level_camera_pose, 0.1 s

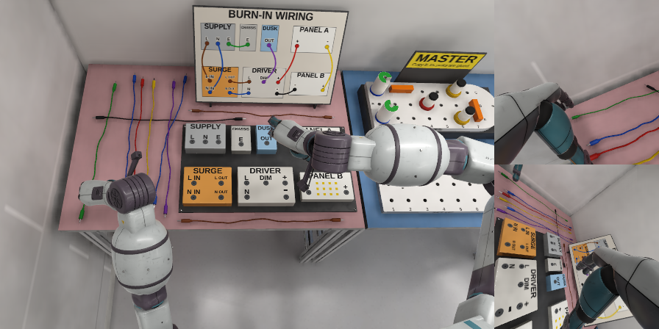R 199 944 498, 26 92 29, -74 0 67, 119, tips 21 -14 152, 33 129 154, 9 130 154. L -329 1060 372, -2 97 23, 100 1 4, 84, tips 22 13 152, 22 -128 153, 8 -54 93. Base. Camera 1201, 7 91 41, 100 -7 0
R550736374526592529426500567119t500500500i500500500m500500500 L418765343498597523600501504084t500500500i500500500m500500500 B500500500

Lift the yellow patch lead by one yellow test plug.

R539739374528591530426500567109t500507501i500490501m500492500 L422768340499599517600500504072t500493501i500513501
